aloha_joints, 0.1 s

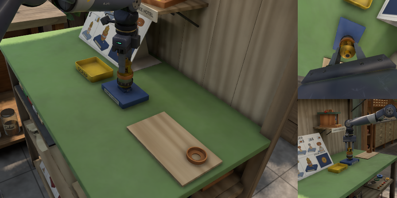R joints -4 57 45 0 78 -109, 670 46 979, 0 1 -100, 92 39 0, 42. Torso joints 523. Base. Camera 63 -524 1436, 65 49 -58, 64 -77 7
[-0.072, 0.990, 0.794, 0.008, 1.355, -1.899, 0.39, 0.523, 0.000, 0.000, 0.000]

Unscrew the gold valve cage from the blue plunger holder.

[-0.069, 0.989, 0.794, 0.006, 1.356, -1.899, 0.30, 0.523, 0.000, 0.000, 0.000]
